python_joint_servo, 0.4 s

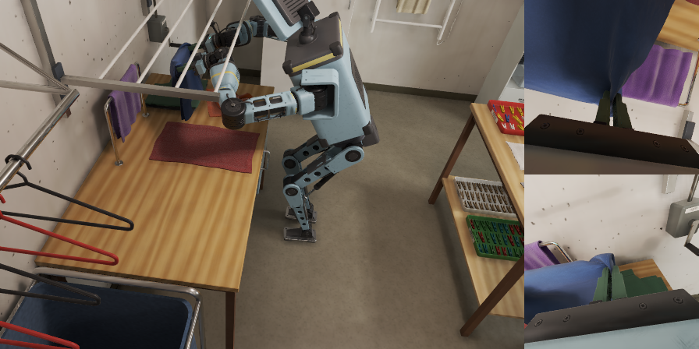R joints 114 29 -76 109 21 -84 76, 659 -102 1069, 94 0 -34, -1 -100 -1, 4. L joints 110 27 -72 108 18 -86 -108, 659 96 1067, 94 1 -34, -1 100 1, 7. Torso joints 371. Base. Camera 178 1689 1994, 4 -73 -69, -99 -11 6
right.servo_j([1.990, 0.512, -1.333, 1.897, 0.361, -1.464, 1.322])
right.gripper.move(0.004)
left.servo_j([1.926, 0.480, -1.264, 1.886, 0.314, -1.492, -1.887])
left.gripper.move(0.007)
torso.move(0.371)
base.move(0.000, 0.000, 0.000)

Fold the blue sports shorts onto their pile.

right.servo_j([1.991, 0.508, -1.334, 1.898, 0.358, -1.471, 1.325])
right.gripper.move(0.000)
left.servo_j([1.926, 0.484, -1.264, 1.891, 0.313, -1.494, -1.886])
left.gripper.move(0.000)
base.move(0.001, -0.050, 0.001)
